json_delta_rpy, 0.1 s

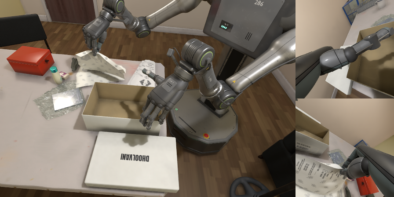R 720 -376 889, 24 -6 -97, 91 35 21, 0, tips 19 47 149, 20 62 150, 8 54 74, -12 51 66, -26 50 60. L 703 82 877, 0 0 -100, -100 0 0, 82, tips 146 -24 50, 25 -124 148, 5 -124 149, -15 -125 145, -32 -83 130. Camera 997 336 1367, -46 -49 -74, -78 62 7

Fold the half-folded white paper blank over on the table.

{}
